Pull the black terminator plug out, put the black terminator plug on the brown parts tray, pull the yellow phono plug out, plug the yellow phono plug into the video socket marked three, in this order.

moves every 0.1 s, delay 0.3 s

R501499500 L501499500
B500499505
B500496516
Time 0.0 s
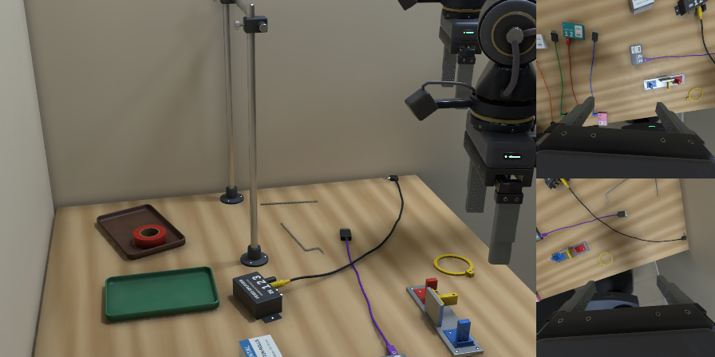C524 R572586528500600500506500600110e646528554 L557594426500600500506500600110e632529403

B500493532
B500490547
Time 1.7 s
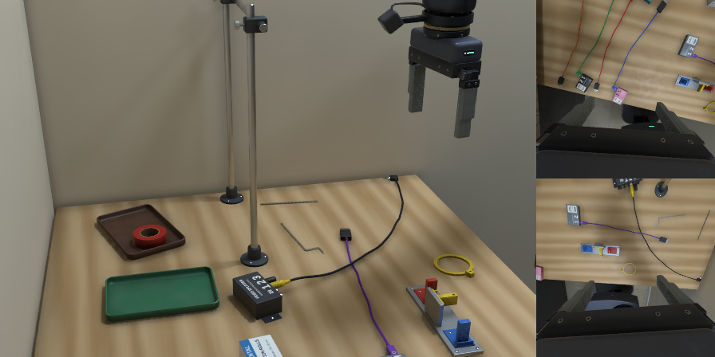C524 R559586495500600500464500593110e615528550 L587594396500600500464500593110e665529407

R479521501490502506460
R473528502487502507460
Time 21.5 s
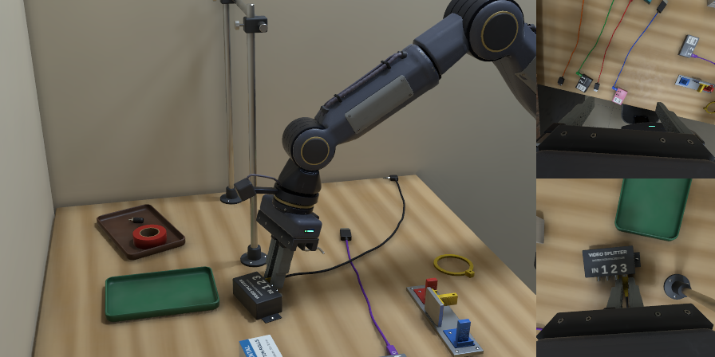C524 R498650487477596487452500588009e577552512 L587594396500600500464500593110e665529407

hold
hold
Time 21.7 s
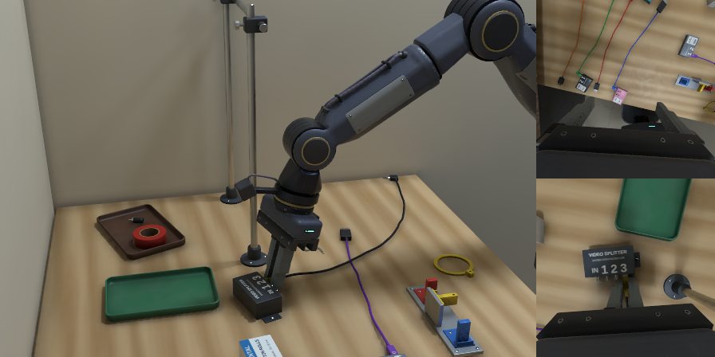C524 R498650488476596488452500588013e577552512 L587594396500600500464500593110e665529407

R502494501
R505486502
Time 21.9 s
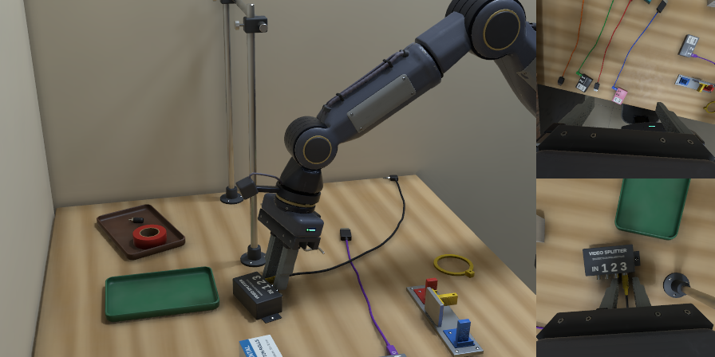C524 R498650488476596487452500588024e577552512 L587594396500600500464500593110e665529407

R509475505
R514468508
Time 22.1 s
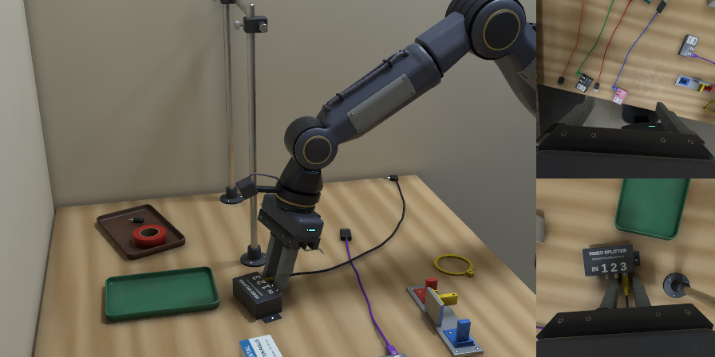C524 R498650488476596487452500588024e577552512 L587594396500600500464500593110e665529407

R519463511
R522463511
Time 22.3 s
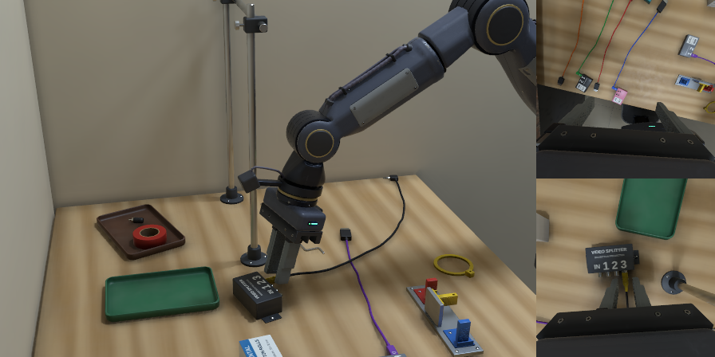C524 R499646488476596487452500588024e578550513 L587594396500600500464500593110e665529407

R518471510
R512482507
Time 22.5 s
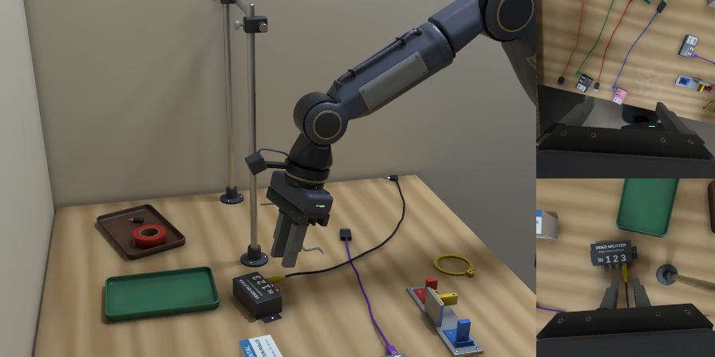C524 R503639490476596487452500588024e582546515 L587594396500600500464500593110e665529407

R506492503
hold
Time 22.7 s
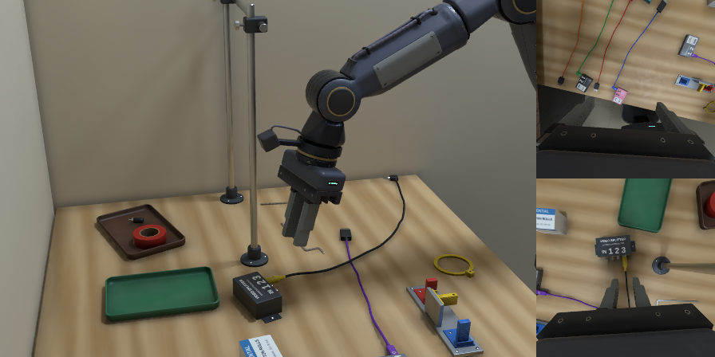C524 R507631493476596487452500588024e588541518 L587594396500600500464500593110e665529407

hold
hold
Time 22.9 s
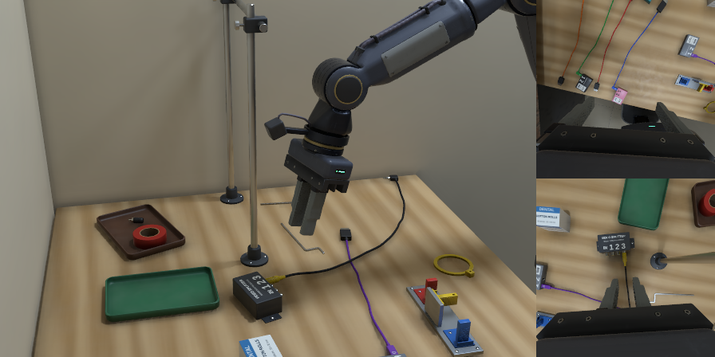C524 R509628494476596487452500588024e591538520 L587594396500600500464500593110e665529407

hold
hold
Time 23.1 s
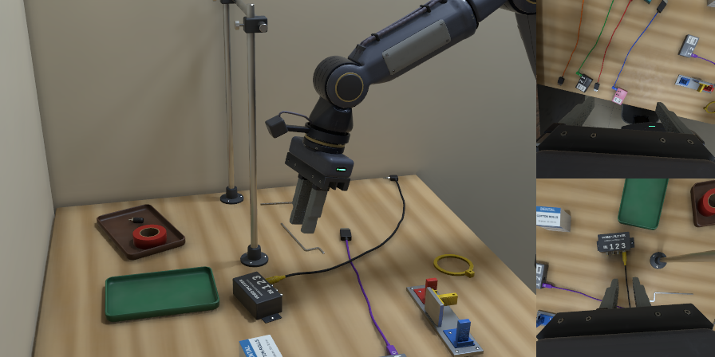C524 R509628494476596487452500588024e591538521 L587594396500600500464500593110e665529407

hold
hold
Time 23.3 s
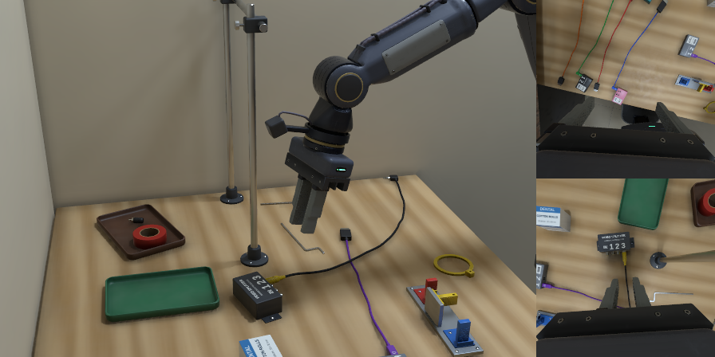C524 R509628494476596487452500588024e591538521 L587594396500600500464500593110e665529407

hold
hold
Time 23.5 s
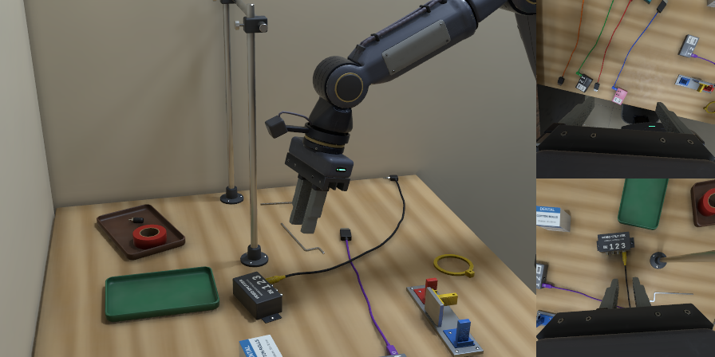C524 R509628494476596487452500588024e591538521 L587594396500600500464500593110e665529407

hold
hold
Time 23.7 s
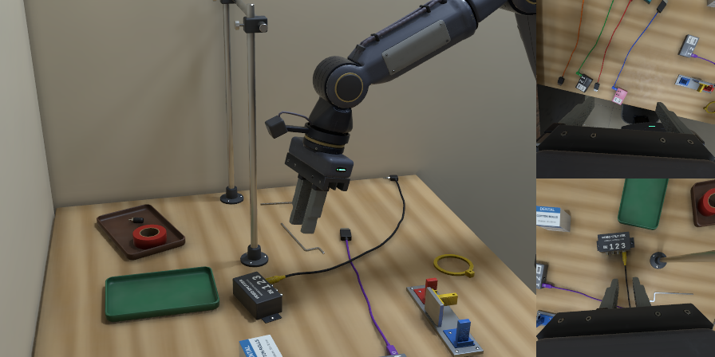C524 R509628494476596487452500588024e591538521 L587594396500600500464500593110e665529407

done
